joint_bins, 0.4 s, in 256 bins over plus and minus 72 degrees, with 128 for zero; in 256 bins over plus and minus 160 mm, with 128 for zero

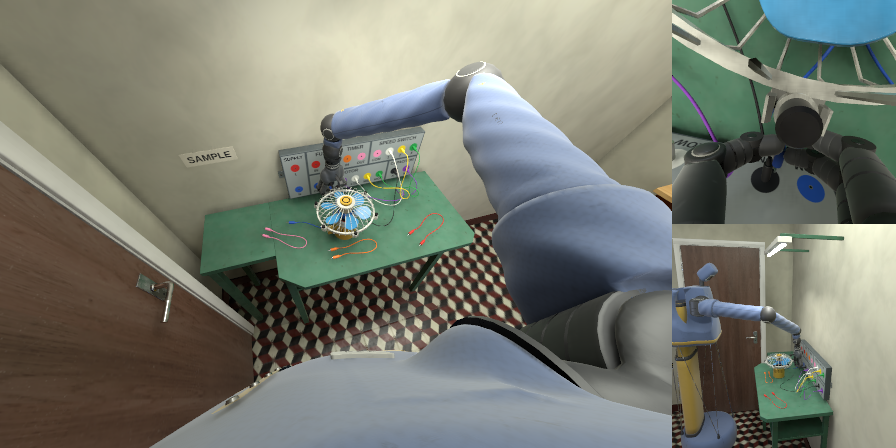R joints 89 25 -118 78 -59 0 41, 900 -169 74, 11 1 -99, -23 97 -2, 0, tips 0 -11 158, 15 5 159, -15 11 161. Torso joints 867. Base. Head -12 53. Camera 132 -22 854, 59 -13 -80, -22 -98 0

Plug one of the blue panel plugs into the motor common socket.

128 124 129 127 127 128 133 0 128 122 132 128 133 131 128 133 131 128 128 128 128 128 128
